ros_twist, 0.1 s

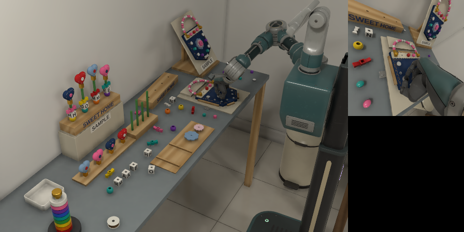R 458 -187 54, 0 1 -100, 71 -70 -1, 6, tips 18 32 106, 18 61 108, 7 45 63, -10 43 56, -22 41 51. Base. Camera -147 1460 1155, 38 -73 -57, -89 -46 0

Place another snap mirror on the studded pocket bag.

twist: {linear: {x: 0.087, y: -0.214, z: 0.005}, angular: {x: 0.01, y: 0.02, z: -0.54}}
gripper: {position: 0.000}
thumb: {thumb_x: 0.000, thumb_y: 0.000, thumb_z: 0.000}
index: {index_x: 0.000, index_y: 0.000, index_z: 0.000}
middle: {middle_x: 0.000, middle_y: 0.000, middle_z: 0.000}
ring: {ring_x: 0.000, ring_y: 0.000, ring_z: 0.000}
little: {little_x: 0.000, little_y: 0.000, little_z: 0.000}
cmd_vel: {linear: {x: 0.000, y: 0.000}, angular: {z: 0.00}}
